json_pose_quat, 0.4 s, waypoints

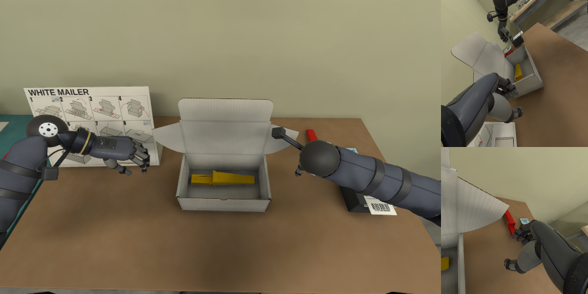R 460 -253 964, 9 1 -100, 73 -68 6, 51, tips 15 14 124, 21 80 125, 4 80 125, -12 80 122, -28 82 109. L 437 249 973, 2 -16 -99, -16 97 -16, 30, tips 15 -24 125, 21 -69 125, 4 -69 125, -13 -70 122, -28 -72 109. Base. Head 0 52. Camera 126 0 1482, 62 0 -79, 0 -100 0
{"right": {"position": [0.460, -0.253, 0.964], "rotation": [0.013, 0.915, 0.402, 0.043], "gripper": 0.051, "thumb": [0.015, 0.014, 0.124], "index": [0.021, 0.080, 0.125], "middle": [0.004, 0.080, 0.125], "ring": [-0.012, 0.080, 0.122], "little": [-0.028, 0.082, 0.109]}, "left": {"position": [0.437, 0.249, 0.973], "rotation": [0.005, -0.080, 0.994, -0.079], "gripper": 0.030, "thumb": [0.015, -0.024, 0.125], "index": [0.021, -0.069, 0.125], "middle": [0.004, -0.069, 0.125], "ring": [-0.013, -0.070, 0.122], "little": [-0.028, -0.072, 0.109]}, "base": [0.000, 0.000, 0.000], "head": [0.000, 0.908]}

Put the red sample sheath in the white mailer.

{"right": {"position": [0.510, -0.355, 0.955], "rotation": [0.003, 0.977, 0.210, 0.046], "index": [0.021, 0.080, 0.126]}, "left": {"ring": [-0.013, -0.069, 0.122], "little": [-0.027, -0.072, 0.109]}, "head": [0.003, 0.905]}
